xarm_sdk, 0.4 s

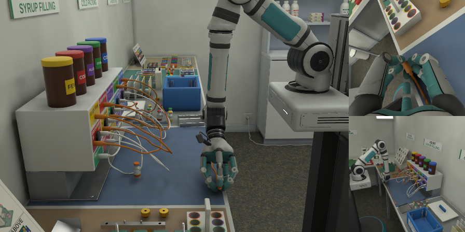R 386 266 833, 1 78 -63, 0 -63 -78, 22, tips 0 -20 146, 16 -5 145, 11 15 146, -11 15 146, -17 -5 145. Base. Camera 496 1192 1375, 2 -94 -33, -100 -2 -2
arm.set_servo_cartesian([386.3, 265.8, 833.0, -129.0, -0.2, -0.2])
arm.set_gripper_position(121)
arm.move_thumb(0.0, -20.4, 145.9)
arm.move_index(16.2, -5.1, 145.1)
arm.move_middle(11.0, 15.3, 145.6)
arm.move_ring(-11.0, 14.8, 145.7)
arm.move_little(-17.0, -5.4, 145.3)
base.move(0.0, 0.0, 0.0)

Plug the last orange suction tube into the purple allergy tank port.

arm.set_servo_cartesian([385.9, 261.0, 834.7, -118.8, 0.0, -0.3])
arm.set_gripper_position(100)
arm.move_thumb(0.0, -19.0, 145.8)
arm.move_index(14.8, -4.2, 145.2)
arm.move_middle(10.0, 13.3, 144.6)
arm.move_ring(-10.0, 13.8, 144.7)
arm.move_little(-16.0, -5.4, 144.3)
base.move(-0.1, 0.0, 0.0)
